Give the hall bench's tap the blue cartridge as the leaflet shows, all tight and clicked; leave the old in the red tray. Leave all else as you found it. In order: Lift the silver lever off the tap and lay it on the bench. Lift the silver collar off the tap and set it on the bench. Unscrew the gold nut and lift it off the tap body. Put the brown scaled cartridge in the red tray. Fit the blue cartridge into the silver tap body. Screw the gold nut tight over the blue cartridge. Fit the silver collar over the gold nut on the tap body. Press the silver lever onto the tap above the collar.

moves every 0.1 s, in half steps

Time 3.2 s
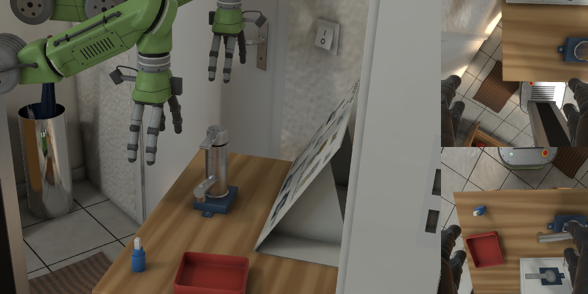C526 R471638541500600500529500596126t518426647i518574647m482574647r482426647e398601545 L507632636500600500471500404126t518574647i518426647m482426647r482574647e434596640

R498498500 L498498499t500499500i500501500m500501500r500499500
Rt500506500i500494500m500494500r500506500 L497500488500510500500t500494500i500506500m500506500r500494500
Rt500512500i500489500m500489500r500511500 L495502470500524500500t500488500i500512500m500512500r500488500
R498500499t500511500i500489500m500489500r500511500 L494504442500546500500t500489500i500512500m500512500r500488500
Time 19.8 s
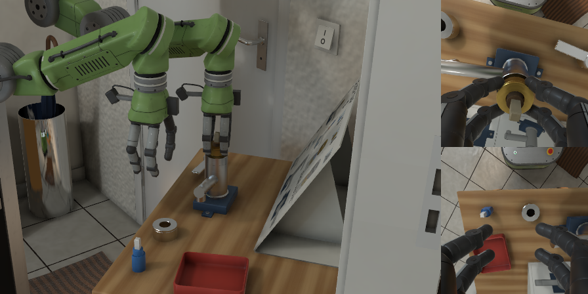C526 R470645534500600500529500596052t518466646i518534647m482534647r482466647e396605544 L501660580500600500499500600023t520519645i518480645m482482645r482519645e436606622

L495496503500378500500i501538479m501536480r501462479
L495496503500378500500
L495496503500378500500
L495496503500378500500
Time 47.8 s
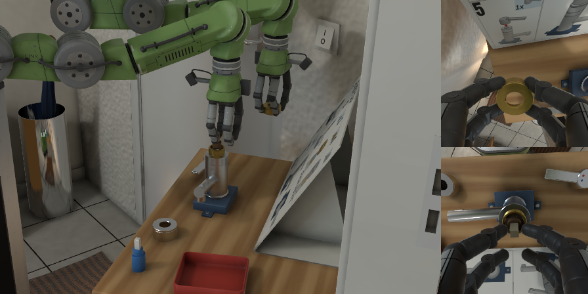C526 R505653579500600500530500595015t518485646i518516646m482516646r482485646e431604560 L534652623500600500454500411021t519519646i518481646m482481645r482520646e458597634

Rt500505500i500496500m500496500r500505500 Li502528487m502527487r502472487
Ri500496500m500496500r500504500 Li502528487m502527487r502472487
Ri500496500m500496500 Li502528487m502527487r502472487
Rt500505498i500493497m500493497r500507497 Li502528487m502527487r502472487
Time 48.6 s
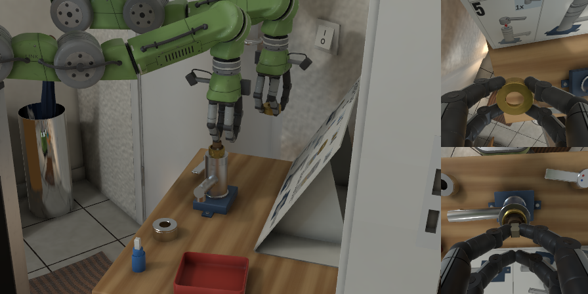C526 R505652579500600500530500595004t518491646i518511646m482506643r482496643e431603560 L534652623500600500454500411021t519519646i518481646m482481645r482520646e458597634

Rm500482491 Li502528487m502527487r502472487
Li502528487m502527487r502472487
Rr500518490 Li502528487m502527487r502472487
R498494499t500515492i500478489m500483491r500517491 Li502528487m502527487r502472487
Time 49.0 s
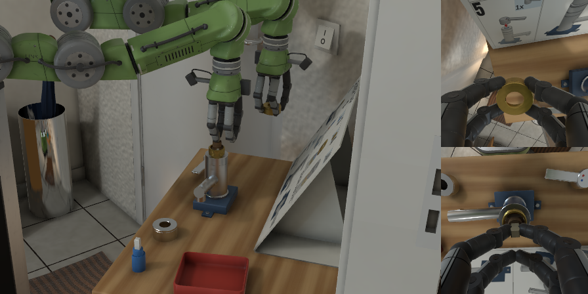C526 R505652579500600500530500595004t518491646i518511646m482506644r482496644e431603560 L534652623500600500454500411021t519519646i518481646m482481645r482520646e458597634

R498478499t500514493i500479490m500484492r500515492 Li502528487m502527487r502472487
R498456499i500480491m500485493r500514493 Li502528487m502527487r502472487
R498436499t501513494i500481491m500486493 Li502528487m502527487r502472487
R496426493 Li502528487m502527487r502472487
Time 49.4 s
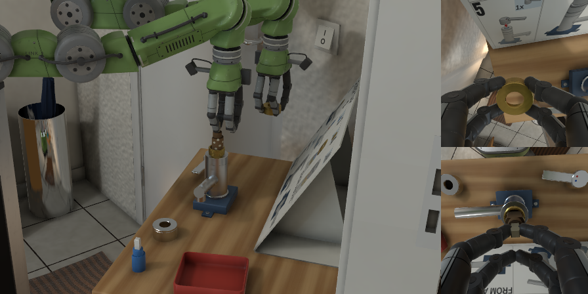C526 R505645579500600500530500595005t518491646i518512646m482507644r482496644e432599560 L534652623500600500454500411021t519519646i518481646m482481645r482520646e458597634

R497428462t500512494r500513493 Lt498481492i502528487m502527487r502472487
R496442429i500482492m500487494 Li502528487m502527487r502472487
R496478402 Li502528487m502527487r502472487
R497514389m500488494r500512494 L497498497i502528487m502527487r502472487
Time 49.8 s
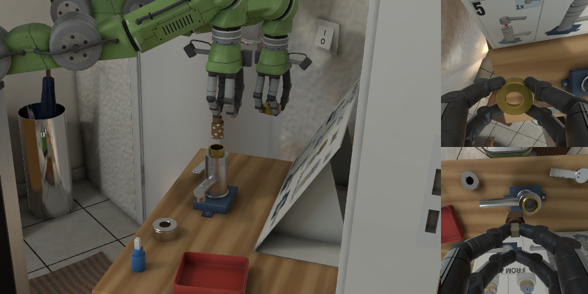C526 R505634567500600500530500595005t518491646i518512646m482507644r482496644e431593555 L534652623500600500454500411021t519519646i518481646m482481645r482520646e458597634

R497532383i500483492 Li502528487m502527487r502472487
R496534386 Lt498482492i502528487m502527488r502473488
R496534386e496516452 Li502527487m502527488r502473488
R496534386e498510453 Li502527487m502527488r502473488
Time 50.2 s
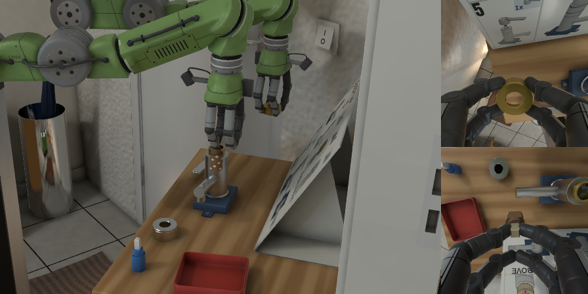C526 R505641542500600500530500595005t518491646i518512646m482507644r482496644e429597545 L534652623500600500454500411021t519519646i518481646m482481646r482520646e458597634

R496534386e498508453 Li502527487m502527487r502473487
R496536387 Li502528487m502527487r502472487
R496538387 Li502528487m502527487r502472487
R495544392 Lt498481492i502528487m502527487r502472487
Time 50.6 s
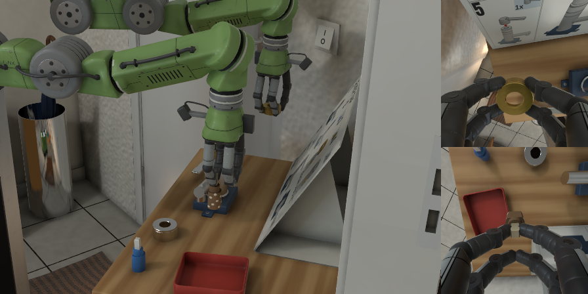C526 R504649518499600500530500595005t518491646i518512646m482507644r482496644e430599535 L534652623500600500454500411021t519519646i518481646m482481645r482520646e458597634

R497564414 Li502528487m503527487r503472487
R497580439 Li503528487m503527487r503472487
R497574470 Li503528487m503527487r503472487
R498554490 Li503528487m503527487r503473487
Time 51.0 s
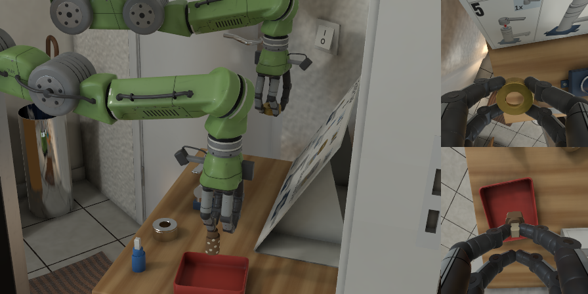C526 R503662505499600500530500595005t518491646i518512646m482507644r482496644e430605529 L534652622500600500454500411021t519519646i518481646m482481645r482520646e457597634

R498528500 Li503527487m503527488r503473488
Lt498482492i503527487m503527488r503473488
Li503527487m503527488r503473488
Li503527487m503526487r503473487
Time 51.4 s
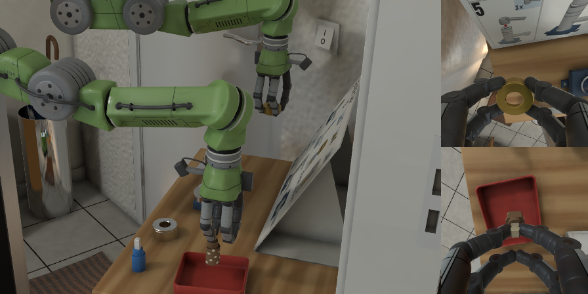C526 R504668504500600500530500595005t518491646i518512646m482507644r482496644e430607529 L534652623500600500454500411021t519519646i518481646m482481646r482520646e457597634

Li503527487m503527487r503473487
Li503528487m503527487r503472487
R499498502 Lt498481492i503528487m503527487r503472487
Li503528487m503527487r503472487
R499498502 Li503528487m503527487r503472487
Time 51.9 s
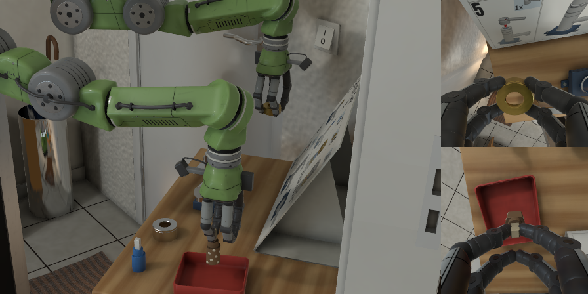C526 R504668505500600500530500595005t518491646i518512646m482507644r482496644e430607529 L534652623500600500454500411021t519519646i518481646m482481645r482520646e458597634

Li503528487m503527487r503472487
Li503528487m503527487r503473487
Li503527487m503527488r503473488
R496508501 Li503527487m503527488r503473488
R496522501 Lt498482492i503527488m503526488r503473488
R498536500 Li503527488m503526488r503473488
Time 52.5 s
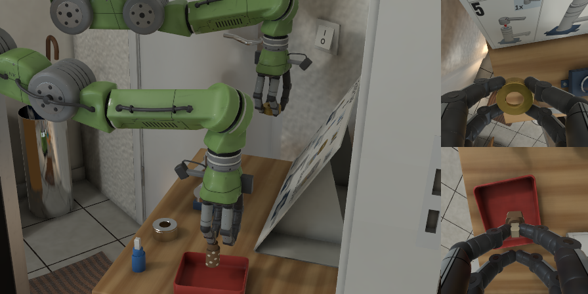C526 R504669505500600500530500595005t518491646i518512646m482507644r482496644e430608529 L534652623500600500454500411021t519519646i518481646m482481646r482520646e458597634

R498540500 Li503527488m503526488r503473488
R498538499 Li503527487m503527487r503473487
R498526500 Li503527487m503527487r503473487
R498514500 Li503528487m503527487r503473487
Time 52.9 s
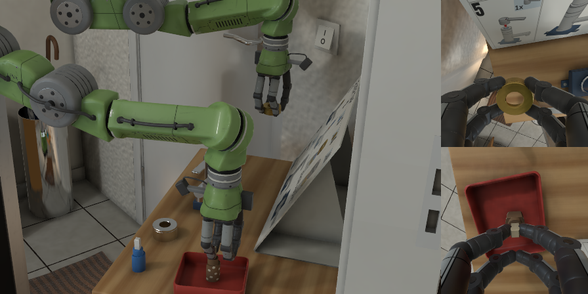C526 R504678504499600500530500595005t518491646i518512646m482507644r482496644e430610529 L534652623500600500454500411022t519519646i518481646m482481645r482520646e458597634

R496504501 Li503528487m503527487r503472487
Lt499481492i503528487m503527487r503472487
Ri500482491m500487493r500513493 Li503528487m503527487r503472487
Li503528487m503527487r503472487
Rt500506497i500490496m500493497r500507497 Li503528487m503527488r503473487
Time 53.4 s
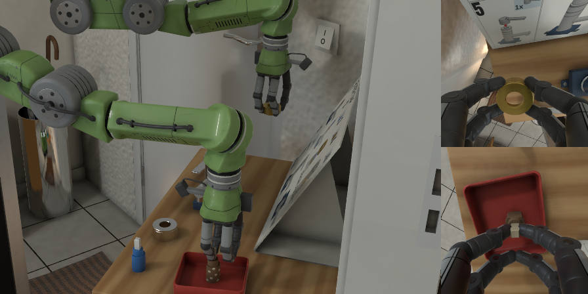C526 R504679505500600500530500595005t518491646i518511645m482507644r482496644e430610529 L534652623500600500454500411021t519519646i518481646m482481645r482520646e458597634

Rt500501500i500500501m500500501r500501500 Lt498482492i503527487m503526488r503473487
Rt500499500i500501500m500501500r500499500 Li503527488m503526488r503473488
Rt500499500i500502500m500501500r500498500 Li503527488m503526488r503473488
Rt500498499i500502499m500502499r500498499 Li503527487m503526488r503473488
Rt500497500i500502500m500503500r500498500 Li503527487m503527488r503473487
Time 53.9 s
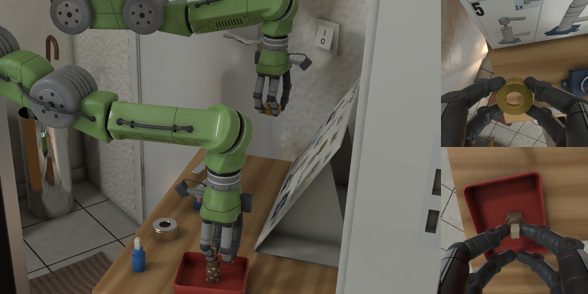C526 R504679505500600500530500595010t518488646i518514646m482509644r482493644e430611529 L534652623500600500454500411021t519519646i518481646m482481646r482520646e458597634

R498486500t500492500i500507500m500508501r500490501 Li503527487m503527488r503473487
R498464500i500506501m500509502r500489502 Li503527487m503527487r503473487
R484446504i500504501r500490502 Li503527487m503527487r503473487
R459436510500498500500t500498500m500505501r500494501 Li503528487m503527487r503473487
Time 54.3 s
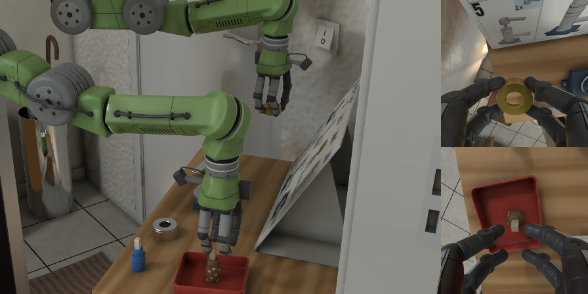C526 R502671505500600500530500595023t518481646i518520647m482518646r482483646e429610529 L534653623500600500454500411021t519519646i518481646m482481645r482520646e458597634

R428450518 Li503528487m503527487r503472487
R402482527500496502500 Lt498481492i503528487m503527487r503472487
R384506531500494502500 Li503528487m503527487r503472487
R380514532500494502500 Li503528487m503527487r503472487
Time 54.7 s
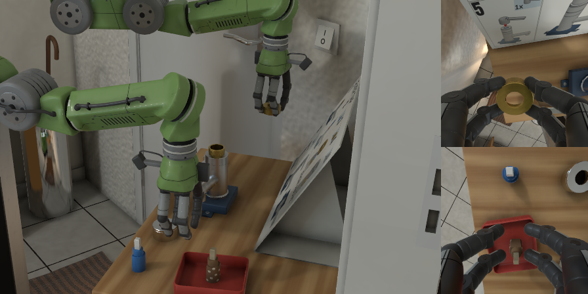C526 R482667511501600499527500596023t518481646i518520647m482519646r482481646e411615535 L534652623500600500454500411021t519519646i518481646m482481645r482520646e458597634

R396512528500496502500 Li503527487m503527487r503473487
R423510521501496504500 Lt498482492i503527488m503526488r503473488
R452508512e462494512 Li503527488m503526488r503473488e502502500
R479504505 Li503527488m503526488r503473488
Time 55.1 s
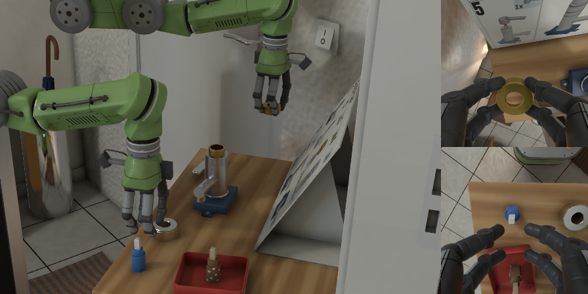C526 R468669515500600500525500597023t518481646i518520647m482519646r482481646e396618540 L534652623500600500454500411021t519519646i518481646m482481646r482520646e458597634

Li503527488m503527488r503473488
Li503527487m503527487r503473487
Li503527487m503527487r503473487
R496510499 Li503527487m503527487r503473487
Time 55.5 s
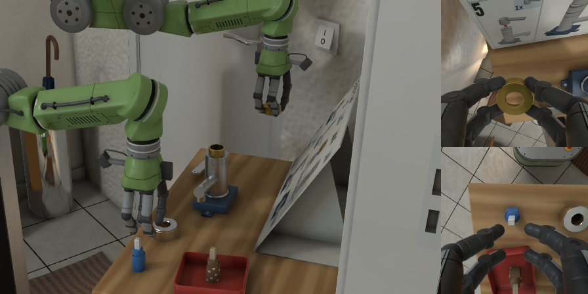C526 R468669515500600500525500597023t518481646i518520647m482519646r482481646e395617540 L534652623500600500454500411021t519519646i518481646m482481645r482520646e458597633

R497530495500502500500 Li503528487m503527487r503472487
R499544494 Lt498481492i503528487m503527487r503472487
R499546496 Li503528487m503527487r503472487
R498534499 Li503528487m503527487r503472487
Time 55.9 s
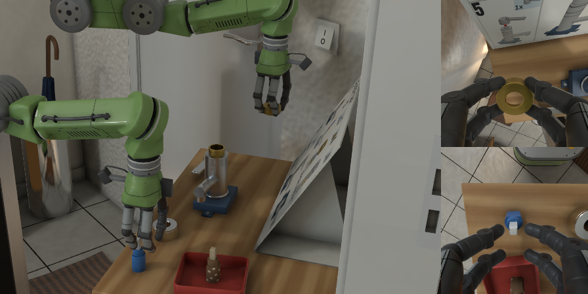C526 R467679514499600500526500597023t518481646i518520647m482520646r482481646e395620540 L534652623500600500454500411021t519519646i518481646m482481645r482520646e458597633

R498514500 Li503527487m503527487r503473487
Li503527487m503527487r503473487
R496498501 Lt498482492i503527488m503526488r503473488
Li503527488m503526488r503473488
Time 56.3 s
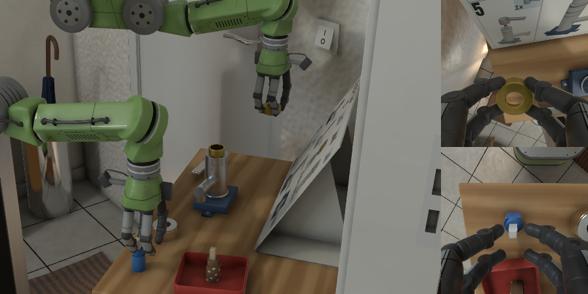C526 R467679514500600500526500597023t518481646i518520647m482519646r482481646e395621540 L534652623500600500454500411022t519519646i518481646m482481646r482520646e458597634

R498500499500502498500t500504501i500494500m500496501r500504501 Li503527488m503526488r503473488
R500500498500504500500 Li503527487m503527487r503473487
R498500499500504500500t500504500i500494500m500495500r500505500 Li503527487m503527487r503473487
R498498500t500506500i500494500m500494500r500506500 Li503527487m503527487r503473487
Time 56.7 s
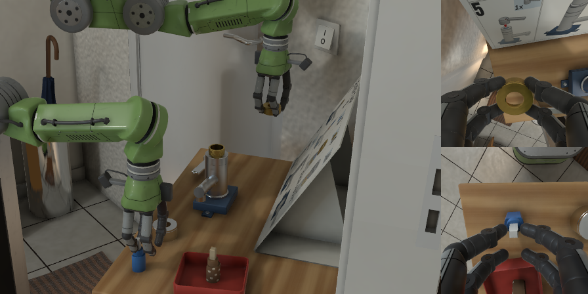C526 R467680514500600500528500596014t518485647i518514647m482515647r482485647e395621540 L534652623500600500454500411022t519519646i518481646m482481645r482520646e458597633

Rt500506500i500495500m500494500r500506500 Li503528487m503527487r503472487
Rt500503500i500498500m500497500r500503500 Lt498481491i503528487m503527487r503472487
Rt500507497i500488495m500489495r500511495 Li503528487m503527487r503472487
Rt500513493i500478489m500481490r500520490 Li503528487m503527487r503472487
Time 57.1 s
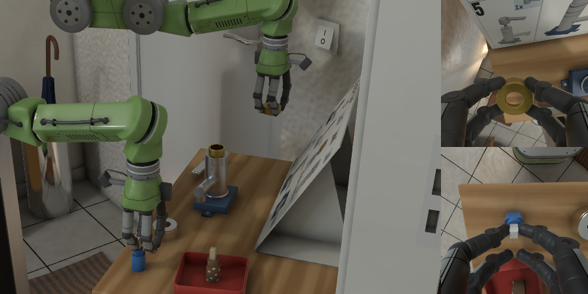C526 R467679514500600500528500596006t518489647i518511647m482507645r482493645e395621540 L534652623500600500454500411021t519519646i518481646m482481645r482520646e458597633

R500488500t500514492i500477488m500481489r500520489 Li503528487m503527487r503472487
R500466500i500479490m500485493r500515493 Li503529486m503528486r503471486
R502438508t500515493i500478489m500484492r500516492 Lt498480491i503529486m503529486r503471486
R507412521t500517492i500474487m500480490r500520490 Li503529486m503529486r503471486
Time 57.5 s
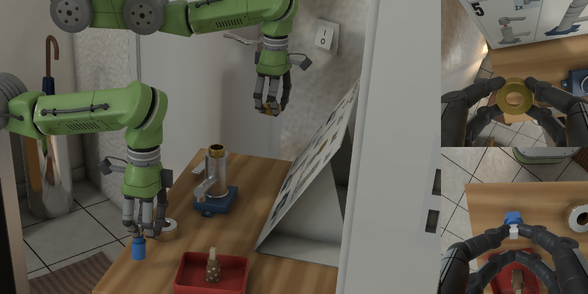C526 R468673514500600500528500596004t518489646i518510646m482506644r482495644e395619540 L534652622500600500454500411021t519519646i518481646m482481645r482520646e458597633

R521406542t500519491i500472485m500478488r500521488 Li503529486m503529486r503471486
R535416565i500473485m500479488 Li503529486m503529486r503471486
R544434584t501517492i500475486m500480489r500520489 Li503529486m503529486r503471486
R551450594502502501500t501516492i500476487m500482490r500518490 Li503529486m503528486r503471486
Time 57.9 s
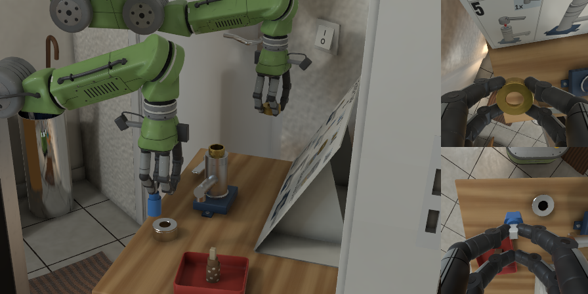C526 R476654529500600499528501596004t518490646i518509646m482505644r482495644e401612542 L534652623500600500454500411021t519519646i518481646m482481645r482520646e458597633

R554460598t500515493i500478488m500484491r500516491 Li503529486m503528486r503471486
R554464600t500514493i500479489m500485492r500515492 Li503529486m503528486r503471486
R552464600t500514494i500479490 Li503529486m503528486r503471486
R552464600i500480490m500485493 Li503529486m503528486r503471486
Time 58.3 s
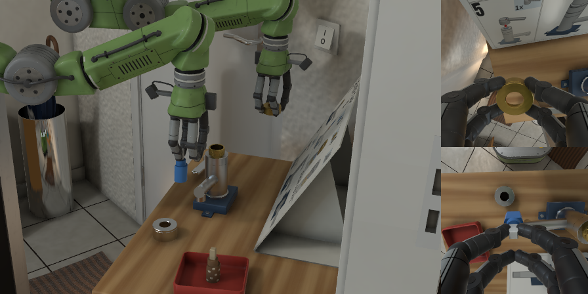C526 R488647550499600500529501596004t518489646i518509646m482505644r482495644e413607547 L534652623500600500454500411021t519519646i518481646m482481645r482520646e458597633

R552464598m500486493r500514493 Li503529486m503528486r503471486
R552464600501502498500t500513494 Li503529486m503528486r503471486
R552466598i500482491m500487493r500513493 Li503529486m503528486r503471486
R551468596t500512495i500482492m500488494r500512494 Li503529486m503528486r503471486
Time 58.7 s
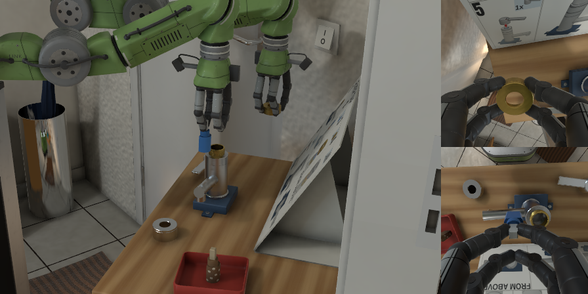C526 R500640571499600499530501595005t518489646i518510646m482506644r482495644e426601555 L534652623500600500454500411021t519519646i518481646m482481645r482520646e458597633

R540486577i500483492 Li503529486m503528486r503471486
R523514544r500511494 Li503529486m503528486r503471486
R506526515t500511495m500489495r500511495 Li503529486m503528486r503471486
R498516500i500484493r500510495 Li503529486m503528486r503471486
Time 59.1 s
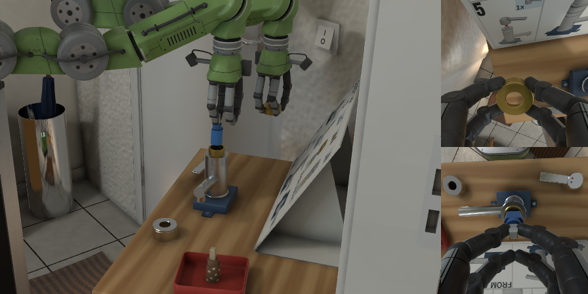C526 R505642580499600500530500595005t518489646i518510646m482506644r482495644e433600561 L534653623500600500454500411021t519519646i518481646m482481645r482520646e458597633

R497504497m500490495 Li503529486m503528486r503471486
Ri501485493 Li503529486m503528486r503471486
Ri501485493 Li503529486m503528486r503471486
Rt500510495i501485493 Li503529486m503528486r503471486
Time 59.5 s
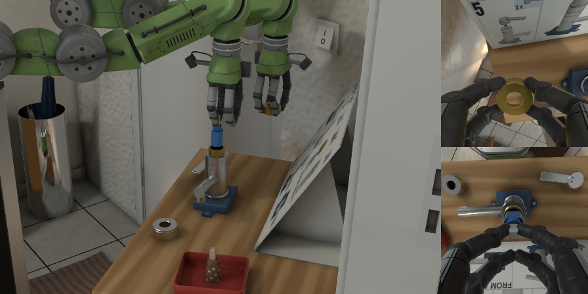C526 R505643580500600500530500595005t518489646i518510647m482506644r482495645e433600561 L534652623500600500454500411021t519519646i518481646m482481645r482520646e458597633

Ri501485493 Li503529486m503528486r503471486
R497498497i501485493 Li503529486m503528486r503471486
Rt500512495i501483492m500489495r500511495 Li503529486m503528486r503471486
Ri501482492m500487494r500513494 Li503529486m503528486r503471486
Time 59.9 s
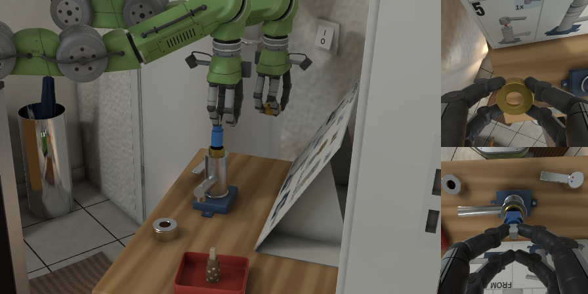C526 R505643579500600500530500595005t518489646i518510647m482506644r482495645e433600561 L534652623500600500454500411021t519519646i518481646m482481645r482520646e458597634

Rt500513494i501481491r500513493 Li503529486m503528486r503471486
Ri501482491 Li503529486m503528486r503471486
Rt500512495i501483492m500488494r500512494 Li503529486m503528486r503471486
R496498499500498500500 Li503529486m503528486r503471486
R496500499500496500500 Li503529486m503528486r503471486
R498504499 Li503529486m503528486r503471486
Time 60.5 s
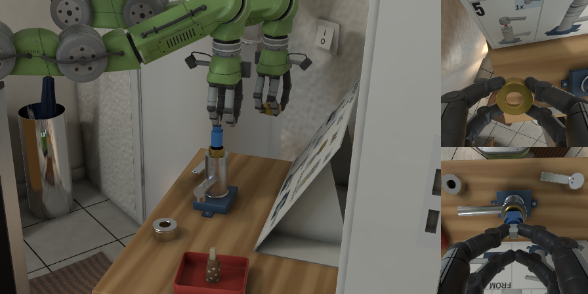C526 R505643579500600500529500596005t518489646i518510647m482506644r482495644e432600561 L534653623500600500454500411021t519519646i518481646m482481645r482520646e458597634

R498506499t500511495i501484492m500489495r500511495 Li503529486m503528486r503471486
R498508499i501484492r500510495 Li503529486m503528486r503471486
R496510499i501484493m500490495 Li503529486m503528486r503471486
Ri501485493 Li503529486m503528486r503471486
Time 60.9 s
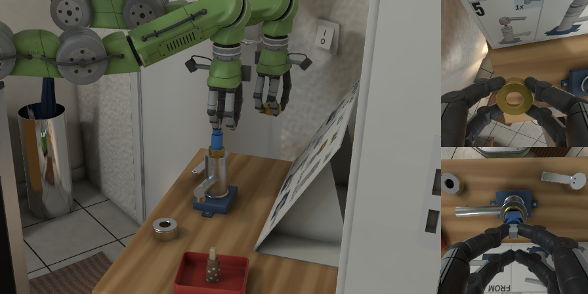C526 R505645579500600500528500596005t518489646i518510646m482506644r482494645e432602561 L534653623500600500454500411021t519519646i518481646m482481645r482520646e458597634

Ri501485493 Li503529486m503528486r503471486
R498498499i501485493 Li503529486m503528486r503471486
Ri502485493 Li503529486m503528486r503471486
Ri502485493 Li503529486m503528486r503471486
R498504499i502485493 Li503529486m503528486r503471486
R498512499i502485493 Li503529486m503528486r503471486
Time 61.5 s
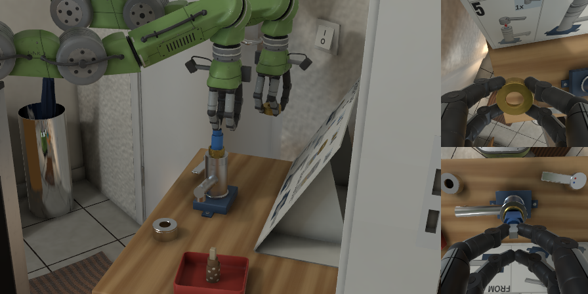C526 R505646580500600500528500596005t518489646i518510647m482506644r482494645e432602561 L534652623500600500454500411021t519519646i518481646m482481645r482520646e458597634

R498516499i502485493 Li503529486m503528486r503471486
R498518499500498500500i502485493 Li503529486m503528486r503471486
R498520499500490500500i502485493 Li503529486m503528486r503471486
R496522501500482500500i502485493 Li503529486m503528486r503471486
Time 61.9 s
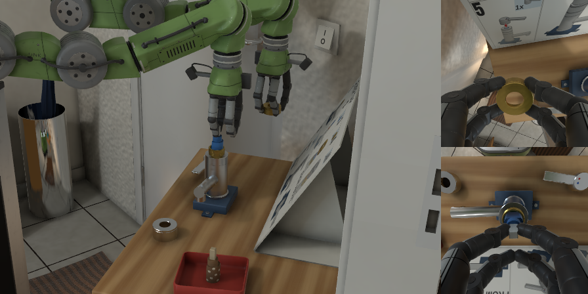C526 R505650580500600500525500597005t518489646i518510647m482506644r482494645e432604561 L534652623500600500454500411021t519519646i518481646m482481645r482520646e458597634

R496518501500486498500i502485493 Li503529486m503528486r503471486
R498512499500494498500i502485493 Li503529486m503528486r503471486
Ri502485493 Li503529486m503528486r503471486
Ri502485493 Li503529486m503528486r503471486
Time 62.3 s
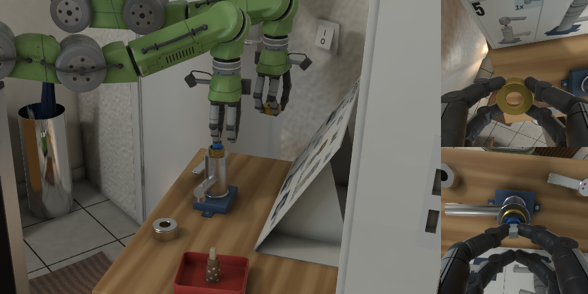C526 R505653580500600500519500598005t518489646i518510646m482506644r482494645e432606561 L534652623500600500454500411021t519519646i518481646m482481645r482520646e458597634

Ri502484493 Li503529486m503528486r503471486
Ri502484493 Li503529486m503528486r503471486
R496500499t500508497i502488495m500492497r500508497 Li503529486m503528486r503471486
Rt500503499i501496499m500497499r500503499 Li503529486m503528486r503471486
Rt500499500i500501500m500501500r500499500 Li503529486m503528486r503471486
